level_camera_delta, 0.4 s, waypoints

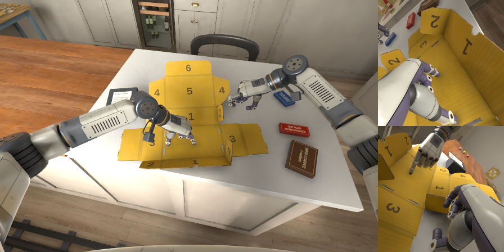R 195 504 483, -22 97 1, -97 -22 3, 27, tips 16 17 106, 16 76 107, 6 44 74, -10 40 66, -22 39 60. L -30 577 372, -1 100 1, -100 -1 -5, 58, tips 15 2 125, 14 -98 126, 6 -44 67, -10 -42 60, -21 -41 54. Base. Head 0 52. Camera 592, 0 79 62, 100 0 0

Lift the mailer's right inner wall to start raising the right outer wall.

R572546437499500500501t500500500i500500500m500500500r500500500l500499499 L498514500499500504484t500498501i501503501m500500498r500499498l500499498 B500500500
